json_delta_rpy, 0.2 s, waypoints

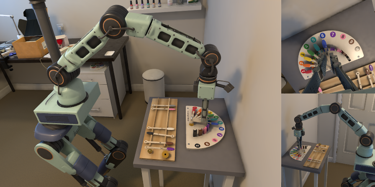R 644 -32 65, 0 0 -100, -16 -99 0, 14. Base. Camera 549 -745 648, -20 82 -54, 98 17 -10

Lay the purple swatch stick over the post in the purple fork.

{"arm": {"position": {"x": -17.9, "y": -13.3, "z": 20.0}, "rotation": {"roll": 0.0, "pitch": 0.0, "yaw": -0.3}}, "base": {"forward": -0.5, "left": 0.0, "turn_left": 0.0}}
